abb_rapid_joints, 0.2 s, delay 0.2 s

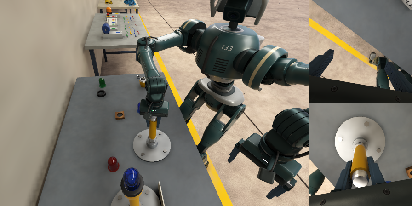R joints 89 1 -92 68 -90 89 -163, 491 56 153, 0 -1 -100, 78 -63 0, 31. L joints -26 116 23 100 112 -81 19, 415 424 244, 0 0 -100, 0 -100 0, 110. Torso joints 359. Base. Camera 770 424 684, -45 -60 -66, -82 57 4
T_ROB_R: MoveAbsJ [89.4,0.5,-91.6,68.3,-90.0,88.9,-163.2], vmax, fine, tool0;
T_ROB_R: g_MoveTo 30.5;
T_ROB_L: MoveAbsJ [-26.0,115.7,22.7,100.3,111.9,-80.9,19.3], vmax, fine, tool0;
T_ROB_L: g_MoveTo 110.0;
Set_torso [358.7];
Set_base [0.0,0.0,0.0];

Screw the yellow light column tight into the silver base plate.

T_ROB_R: MoveAbsJ [89.4,0.5,-91.6,68.2,-90.0,88.9,-110.1], vmax, fine, tool0;
T_ROB_R: g_MoveTo 20.5;
T_ROB_L: MoveAbsJ [-26.0,115.8,22.8,100.3,111.9,-80.8,19.3], vmax, fine, tool0;
Set_base [0.0,0.1,0.0];
